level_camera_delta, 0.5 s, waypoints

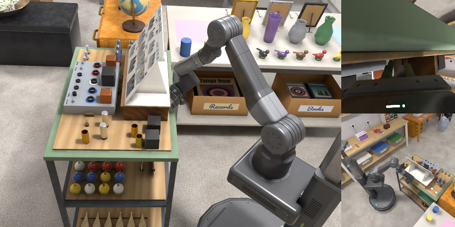R -10 1041 1142, -74 39 -55, 59 0 -81, 28. Base. Camera 1068, 5 68 73, 100 -7 0

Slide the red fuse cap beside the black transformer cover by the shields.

R558491517497519506500 B500500500
